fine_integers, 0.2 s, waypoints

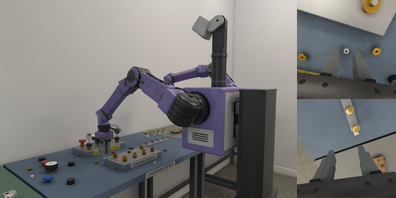R 577 -385 238, 0 0 -100, 98 -18 0, 50. L 607 179 35, 0 0 -100, -10 99 0, 31. Base. Camera -340 908 405, 65 -75 -6, -76 -65 0
57716,-38507,23767,-24113,-20086,-28,4954,60694,17868,3548,-1610,31370,17,3112,0,0,0

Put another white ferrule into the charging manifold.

57688,-38492,23741,-24112,-20086,-27,4954,60710,17858,2132,-1738,31363,16,3112,0,0,0
